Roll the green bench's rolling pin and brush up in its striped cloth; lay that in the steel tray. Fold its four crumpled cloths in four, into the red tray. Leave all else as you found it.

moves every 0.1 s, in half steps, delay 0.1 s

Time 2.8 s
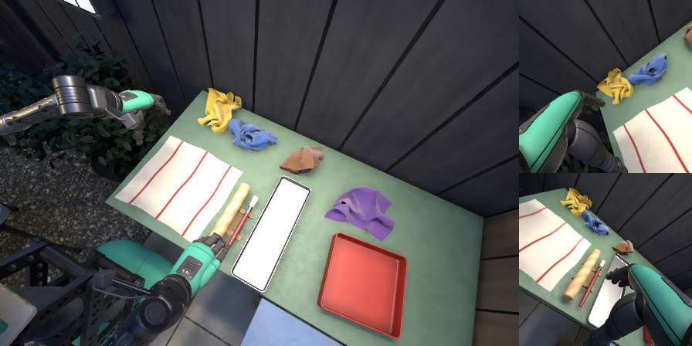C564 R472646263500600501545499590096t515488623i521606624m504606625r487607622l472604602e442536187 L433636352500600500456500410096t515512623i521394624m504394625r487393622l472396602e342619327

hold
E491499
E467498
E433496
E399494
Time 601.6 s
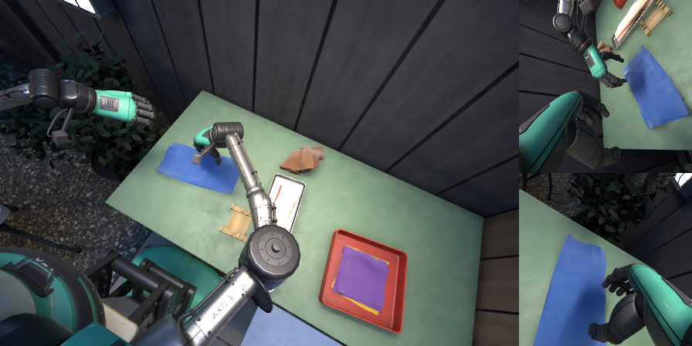C564 R466675351505600495422507562063t515508624i521585625m504585625r487585622l472588609e509611262 L416644363503590544400500506052t515487625i521420625m504419625r488419622l473418609e313609317

R464506498503470505500 L491460487506492501500
R466512499503470505500 L492462488504492499500
R468518500501472504500 L495464489504494499500
R473518499501476504500 L493470490504494499500
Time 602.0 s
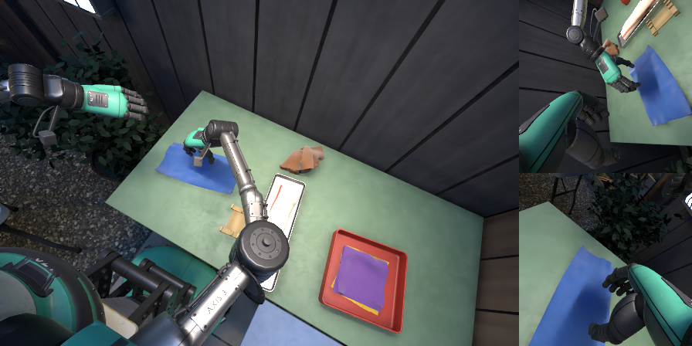C564 R459676351503600499411503546063t515508624i521585625m504585625r487585622l472588609e505614264 L414636361501588547400500501052t515487625i521420625m504419625r488419622l473418609e311606316

R480514499502482503500 L494478492
R487510499502488503500 L497486495503496501500
R493506500501494502500 L499492496
hold
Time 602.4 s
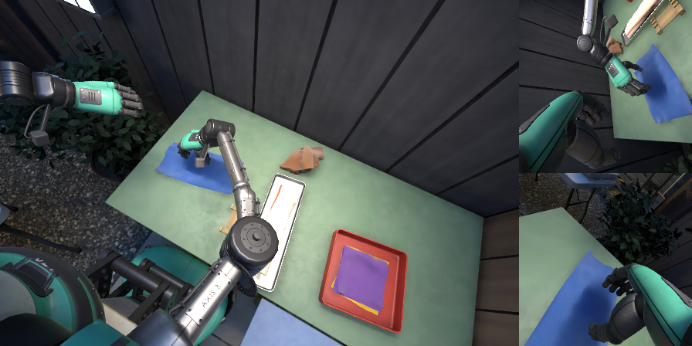C564 R454680351500600500405500533063t515508624i521585625m504585625r487585622l472588609e500616267 L413631359499587550400500497052t515487625i521420625m504419625r488419622l473418609e310604316

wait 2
Ri500501500
Rt500496501i499506501m500489498r500494499l500499500
Rt500488501i497513500m501467480r501472488l502482500
Rt500483499i495516498m502462461r502460469l506458487
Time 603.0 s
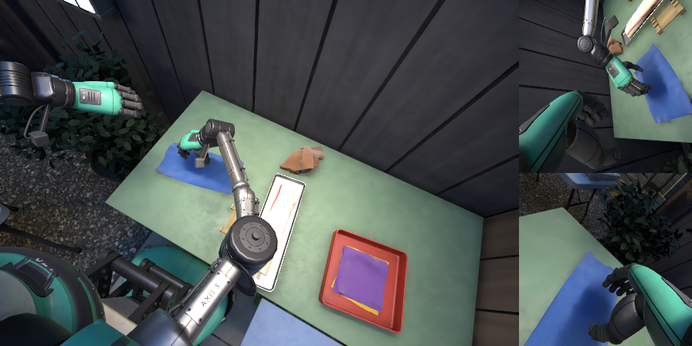C564 R454680351500600500405500532064t515507624i521588626m504583625r487584622l473587609e500616267 L413631359499587550400500497052t515487625i521420625m504419625r488419622l473418609e310604316

Rt500485498i495513497m502474456r502466454l506454464
Ri497507498r502484459l503474455
Rm500499489r501496477l501493469
Rm500500496l500501488
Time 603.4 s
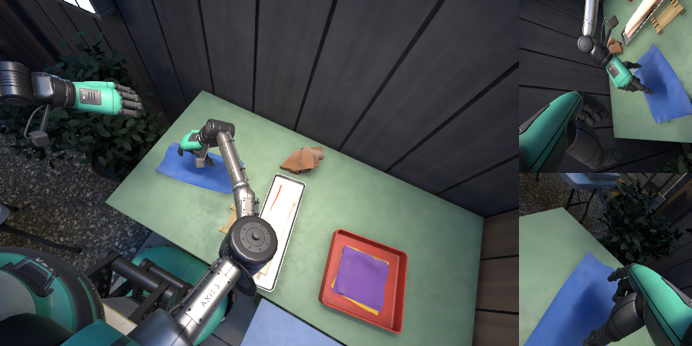C564 R454680351500600500405500532071t515488623i515605624m506544578r490541575l479537575e500616267 L413631359499587550400500497052t515487625i521420625m504419625r488419622l473418609e310604316

hold
Rr500500499l501500498
R500502500t500505501i500489502l501501496
R500506500t500511502i500483502
R499512498t500512501i500484501
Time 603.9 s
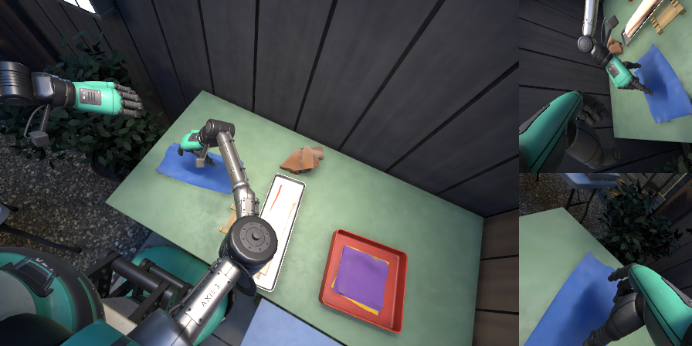C564 R454680351500600500405500532070t515489623i515603624m506544574r490540566l479539562e500616267 L413631359499587550400500497052t515487625i521420625m504419625r488419622l473418609e310604316

R499518498500498500500t500513500i500495500
R499524498t500511500i500496500
R499528498t500503500i500493500r500500499
R501530497t500501500i500498500r500500499
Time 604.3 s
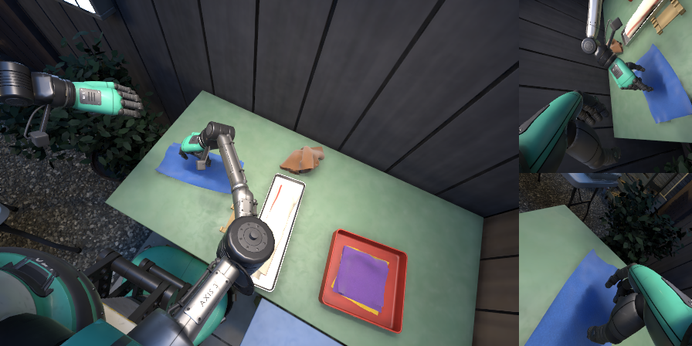C564 R454684351500600500405500531046t515505624i515588625m506544574r490540566l479539560e499618267 L413631359499587550400500497052t515487625i521420625m504419625r488419622l473418609e310604316

R501528497t500504500i500497500
R501524497t500503500i500502500r500500501
R499516498500498500500
R500510500
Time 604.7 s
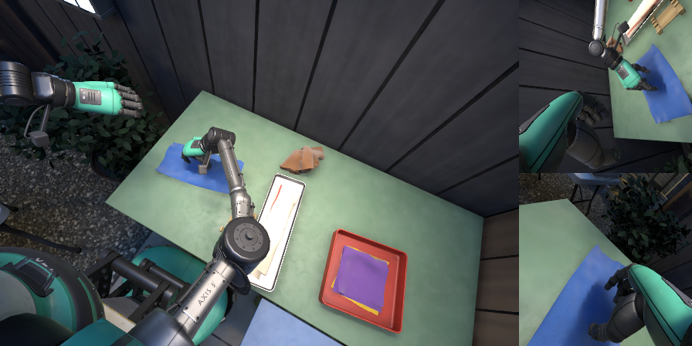C564 R454690350500600500405500532041t515508625i515584625m506544574r490540566l479539560e497621267 L413631359499587550400500497052t515487625i521420625m504419625r488419622l473418609e310604316

R500504500
hold
hold
hold
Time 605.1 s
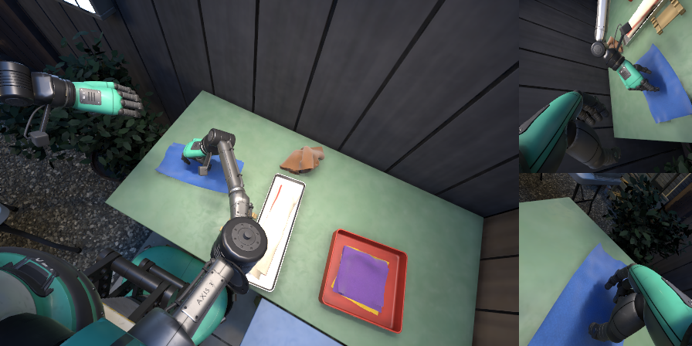C564 R454691350500600500405500531041t515508625i515585625m506544574r490540567l479539560e496621268 L413631359499587550400500497052t515487625i521420625m504419625r488419622l473418609e310604316

R500504500
R500510500
R500512500
R500510500e498496504
hold
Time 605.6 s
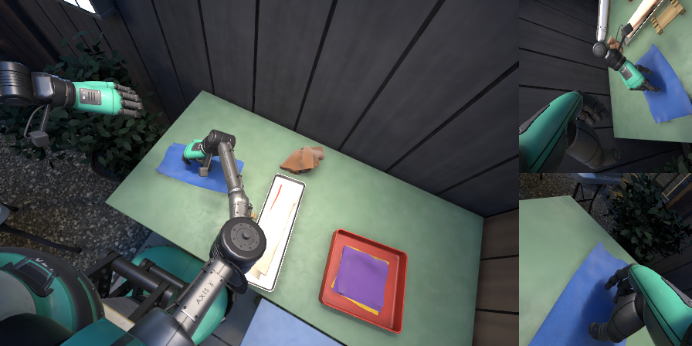C564 R454693350500600500405500531041t515508625i515585625m506544574r490540567l479539560e495622268 L413631359499587550400500497052t515487625i521420625m504419625r488419622l473418609e310604316

hold
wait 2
R500500500
R500504500
R500506500
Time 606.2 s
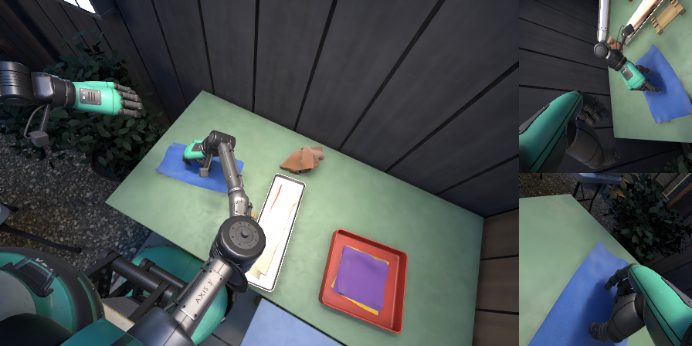C564 R454694350500600500405500531041t515508625i515585625m506544574r490540567l479539560e495621268 L413631359499587550400500497052t515487625i521420625m504419625r488419622l473418609e310604316

R500508500
R500508500
R500508500
R502508499
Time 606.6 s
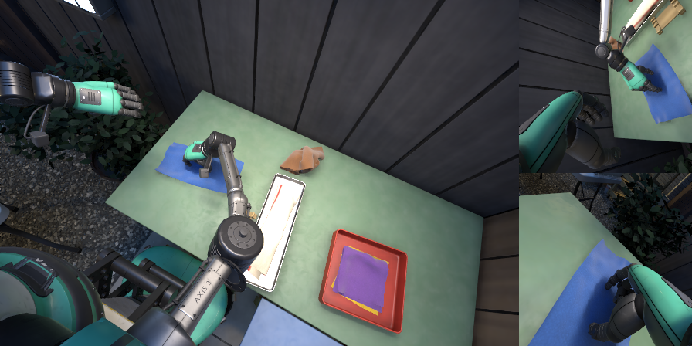C564 R454695350500600500405500531042t515508625i515585625m506544574r490540567l479539560e494622268 L413631359499587550400500497052t515487625i521420625m504419625r488419622l473418609e310604316

hold
R502508499t499500500 L501500502
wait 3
Rt500505500i500494500
Rt500510500i500488500
Rt500511500i500488500
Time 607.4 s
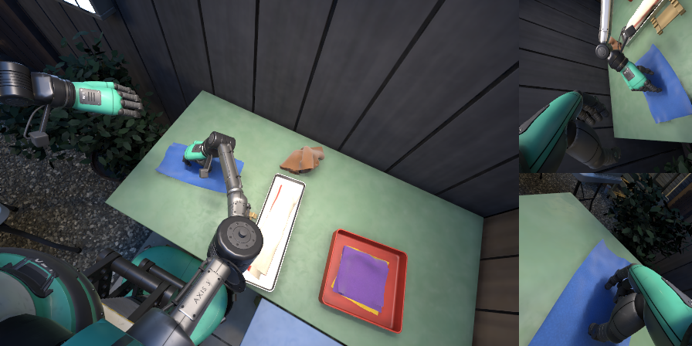C564 R454695350500600500405500531042t515508624i515585625m506544574r490540567l479539560e494622268 L413631359499587550400500497052t515487625i521420625m504419625r488419622l473418609e310604316

Rt500511500i500488500
Rt500510500i500495500
Rt500509500i500495500
Rt500501499i500496499r500500499
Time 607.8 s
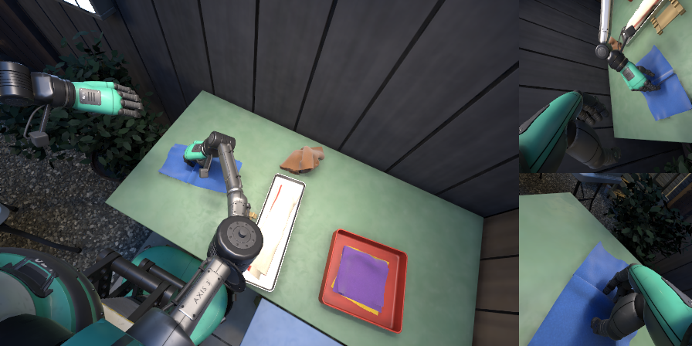C564 R454695350500600500405500531026t515517625i515573626m506544574r490540567l479539560e494622268 L413631359499587550400500497052t515487625i521420625m504419625r488419622l473418609e310604316

R501508497t501505499i501490499m500500498r500500498l500500498
Rt501509498i502487498m500500497r500500497
Ri501489498m500500497r500500497l500500497
Rt501508499i501492498m500500497r500500497
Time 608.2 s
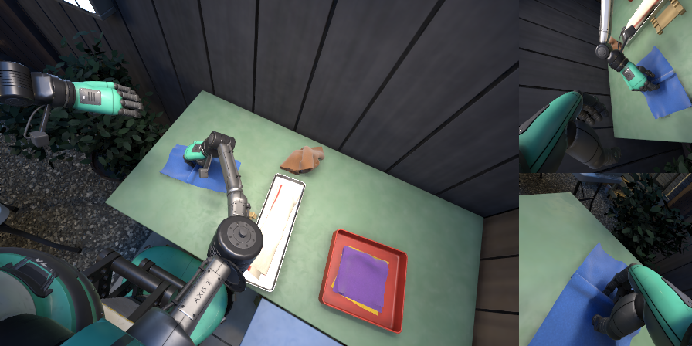C564 R454695350500600500405500531018t515522624i516565625m506544572r490540565l479539558e494622268 L413631359499587550400500497052t515487625i521420625m504419625r488419622l473418609e310604316

Rt500506499i500495499m500500497r500500497l501501498
Ri500497500m500500497r500500497l501501498
Rt500502500i500499500m500500497r500500497l500501498
Rt500500501i499501501m500500497l500500498
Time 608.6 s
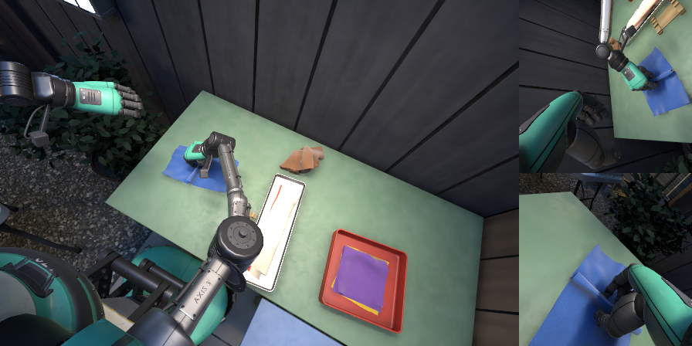C564 R454695350500600500405500531007t515529622i516557623m506544568r490540561l479540555e494622268 L413631359499587550400500497052t515487625i521420625m504419625r488419622l473418609e310604316

Rt500499501i499502501r500501499l500500498
Rt500503500i500499500m500501500l500500499
R502506499t501506499i501495499m500501499r499501499
Ri501494499m500501498r499501498l500501499
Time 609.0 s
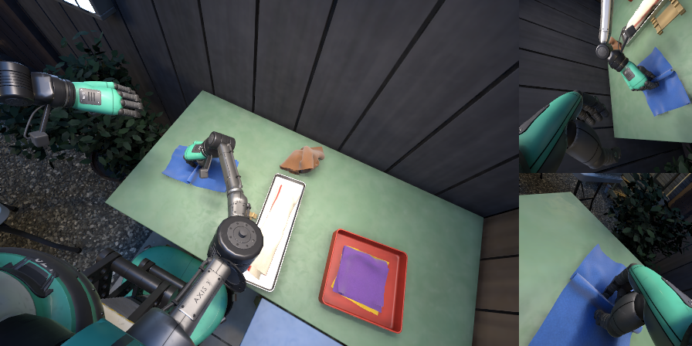C564 R454695350500600500405500531007t515529623i516558624m506544566r490541559l479540553e494622268 L413631359499587550400500497052t515487625i521420625m504419625r488419622l473418609e310604316

R500508500t500506499
Rt500506499i500496499m500500498r500501498l500501498
Ri500496499
Rt500507499r500501499
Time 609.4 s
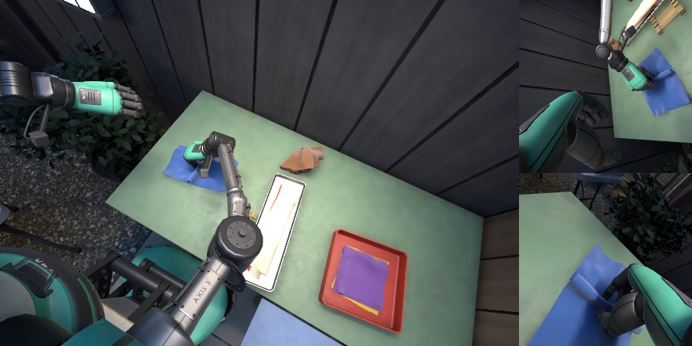C564 R454695350500600500405500531004t515531623i517554623m507545563r490542557l478542551e494622269 L413631359499587550400500497052t515487625i521420625m504419625r488419622l473418609e310604316

Ri501495499r500501499
hold
Rt501508499
R502506499i501495498
hold
R501508497t500507498i500495499
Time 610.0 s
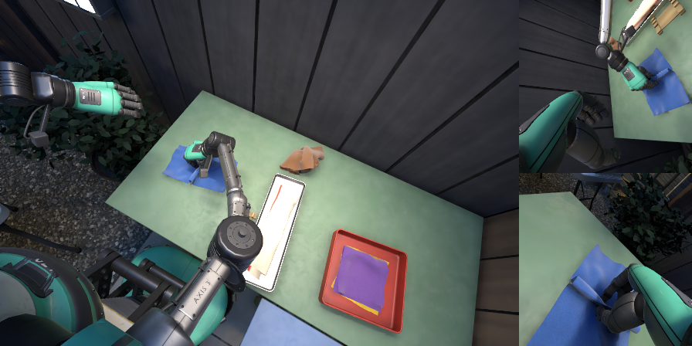C564 R454695350500600500405500531000t516534623i517552623m507545563r490543556l478542551e494622269 L413631359499587550400500497052t515487625i521420625m504419625r488419622l473418609e310604316

hold
hold
R502508499t501507498i501495498
hold
R500502500t501511497i501491497
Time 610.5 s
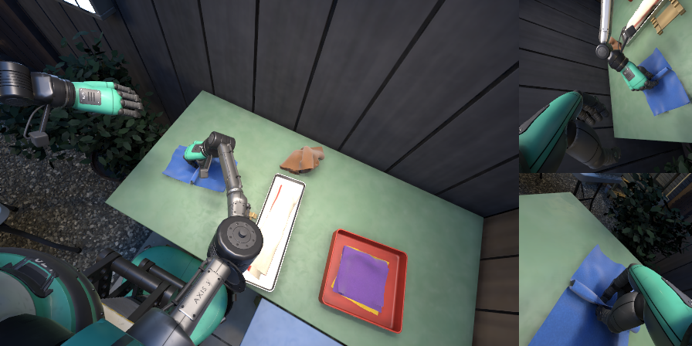C564 R454695350500600500405500531000t515535623i517551624m507545563r490543556l478542551e494622268 L413631359499587550400500497052t515487625i521420625m504419625r488419622l473418609e310604316

R502504499t501513496i502490496
Ri502490496
Rt501513496i502489496
hold
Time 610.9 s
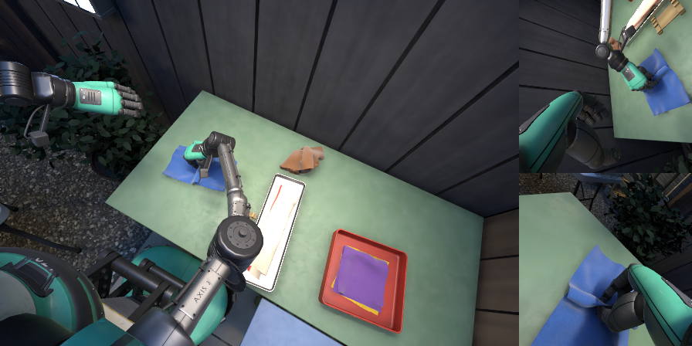C564 R454695350500600500405500531000t515536623i517550624m507545563r490543556l478542551e494622268 L413631359499587550400500497052t515487625i521420625m504419625r488419622l473418609e310604316

R502502499
Rt502514496i502488495
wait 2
Rt501515495i501487495
hold
R502500499
R503496498t502516495
R503490498i503487495
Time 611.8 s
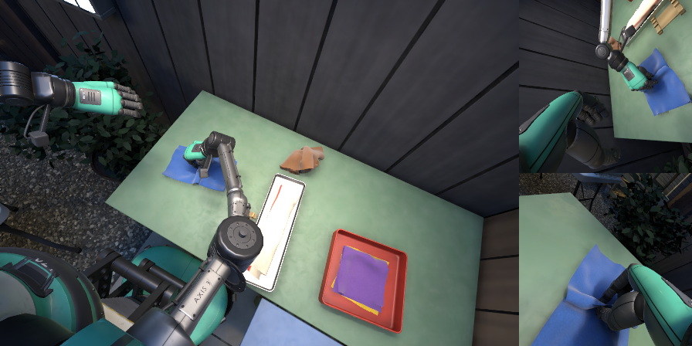C564 R454695350500600500405500531000t515535624i517550625m507545563r490543556l478542551e494622268 L413631359499587550400500497052t515487625i521420625m504419625r488419622l473418609e310604316

R502480499i503487494
R500472500i501486494
R499468498500502500500i496487494
R502466499t503513495i493491496
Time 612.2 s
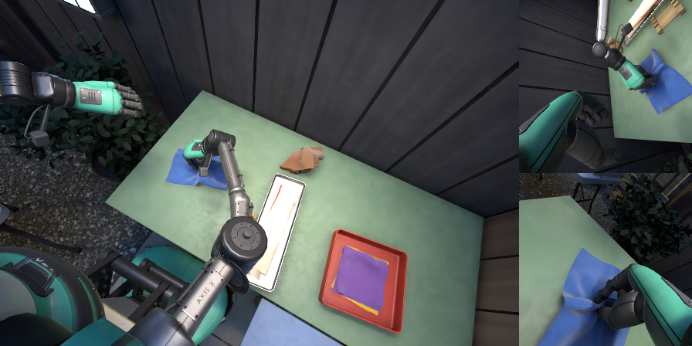C564 R454691350500600500405500531000t513539623i526546624m507545563r490543556l478542551e496621268 L413631359499587550400500497052t515487625i521420625m504419625r488419622l473418609e310604316

R502464499
R502464499t506512496i496489495
R501464497i501486494
R501464497
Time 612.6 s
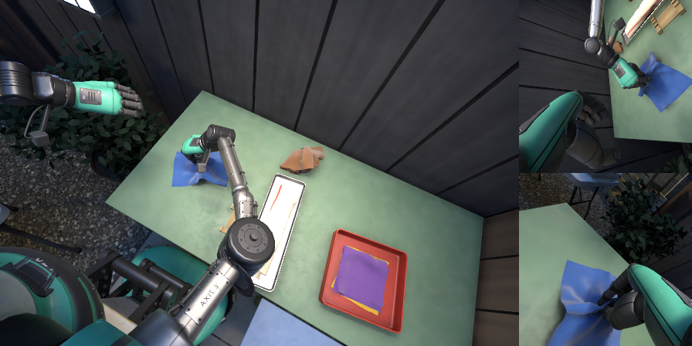C564 R454684350500600500405500532000t507540622i518549625m507545563r490543556l478542551e499618267 L413631359499587550400500497052t515487625i521420625m504419625r488419622l473418609e310604316

R501464497
R502464499t507514496i498486494e513480501
R499466498
R501466497t508515495i499485493
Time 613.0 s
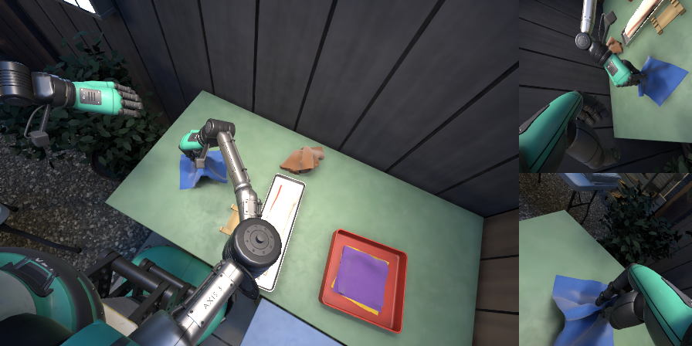C564 R455677349500600500405500532000t509540623i521547625m507545563r490543556l478542551e502615266 L413631359499587550400500497052t515487625i521420625m504419625r488419622l473418609e310604316

R501466497t508516495
R502464499498502501500
R501464497
R502464496500504500500
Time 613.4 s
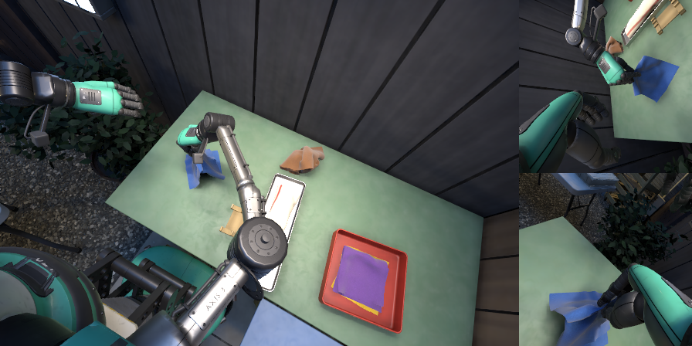C564 R455670349500600500405500532000t506540623i518548625m507545563r490543556l478542551e504612266 L413631359499587550400500497052t515487625i521420625m504419625r488419622l473418609e310604316

R502466496500504500500
R504466495500504500500
R504464495500504500500
R504464495500504500500
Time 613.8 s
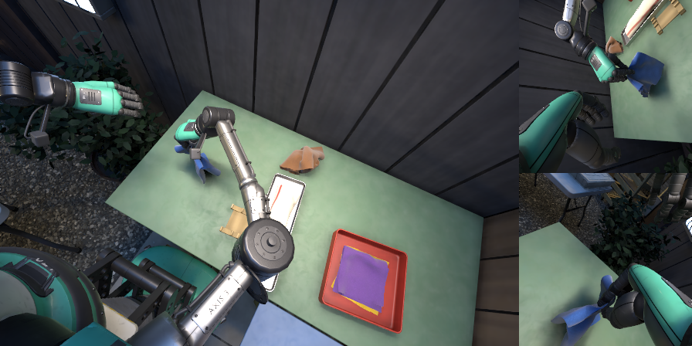C564 R455663348500600500406500534000t506540623i518548625m507545563r490543556l478542551e507609265 L413631359499587550400500497052t515487625i521420625m504419625r488419622l473418609e310604316

R504466495500504500500e514478495
R503466493500504500500
R505464494499504498500
R504466492498504501500
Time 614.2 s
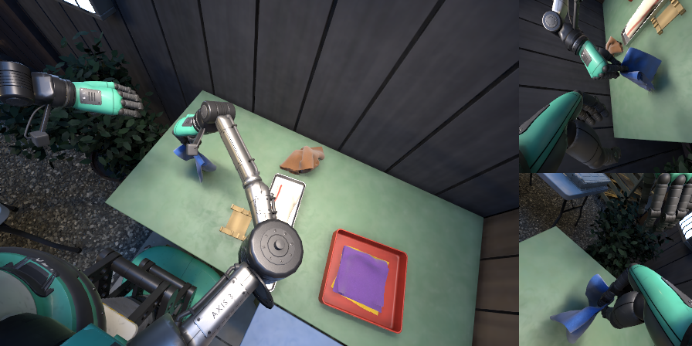C564 R456656347500600500407500537000t506540623i518548625m507545563r490543556l478542551e510606263 L413631359499587550400500497052t515487625i521420625m504419625r488419622l473418609e310604316

R505470494500504500500
R504476495
R502480496500502500500
R501488497
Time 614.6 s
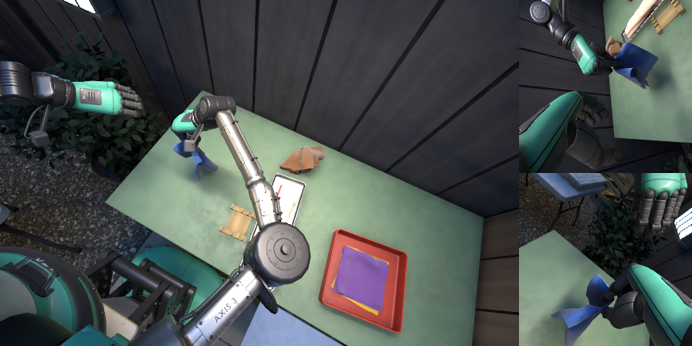C564 R457650346500600500408500540000t506540623i518548625m507545563r490543556l478542551e512603262 L413631359499587550400500497052t515487625i521420625m504419625r488419622l473418609e310604316

hold
hold
hold
hold
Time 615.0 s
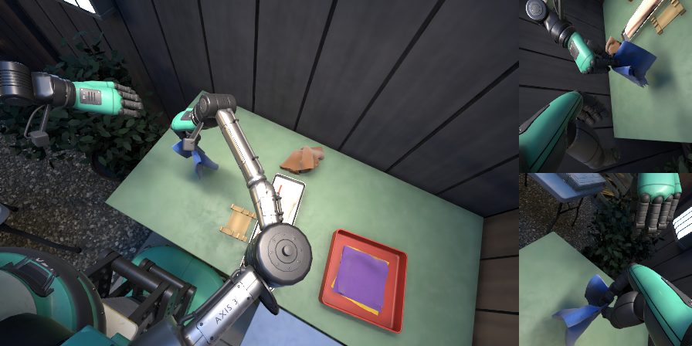C564 R457648346500600500408500540000t506540623i518548625m507545563r490543556l478542551e512603262 L413631359499587550400500497052t515487625i521420625m504419625r488419622l473418609e310604316

hold
hold
hold
hold
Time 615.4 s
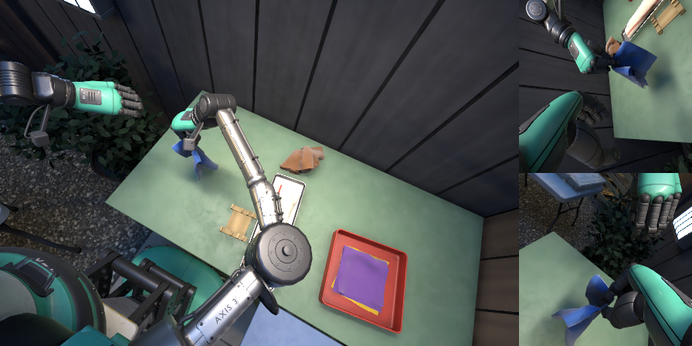C564 R457648346500600500408500540000t506540623i518548625m507545563r490543556l478542551e512603262 L413631359499587550400500497052t515487625i521420625m504419625r488419622l473418609e310604316

hold
R507496493500504500500
R515494483500508500500
R525490473500514500500
R532488466500518500500
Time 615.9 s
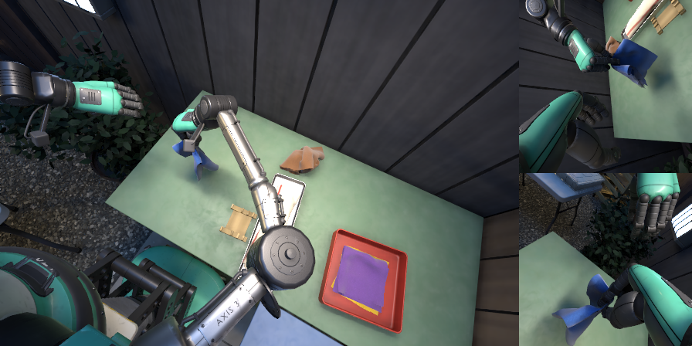C564 R458647344500600500410500543000t506540623i518548625m507545563r490543556l478542551e514602260 L413631359499587550400500497052t515487625i521420625m504419625r488419622l473418609e310604316

R541484460500520500500
R546484454500522500500
R548486453500524500500e539482433
R550488452500526500500
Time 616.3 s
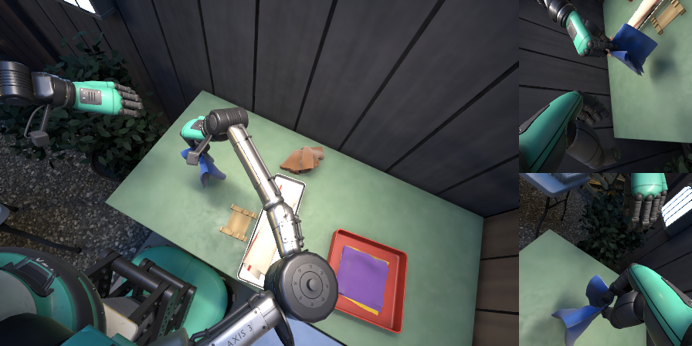C564 R466645336500600500416500555000t506540623i518548625m507545563r490543556l478542551e522601249 L413631359499587550400500497052t515487625i521420625m504419625r488419622l473418609e310604316

R551488454499526498500
R551494454499524498500
R549494455500524500500
R551496454498524501500
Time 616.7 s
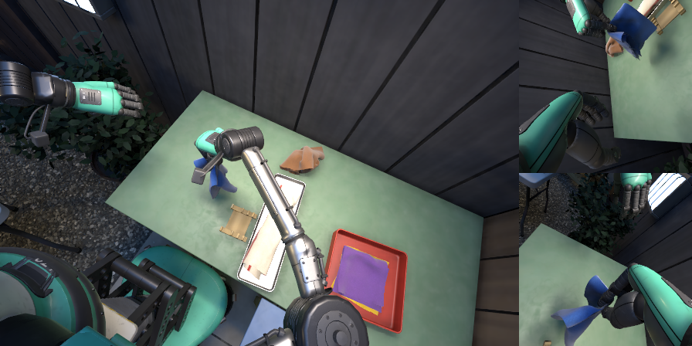C564 R477642326500600500428500569000t506540623i518548625m507545563r490543556l478542551e528598234 L413631359499587550400500497052t515487625i521420625m504419625r488419622l473418609e310604316

R551496454498524501500
R552496455500524500500
R551496454499524498500
R551498454499524498500
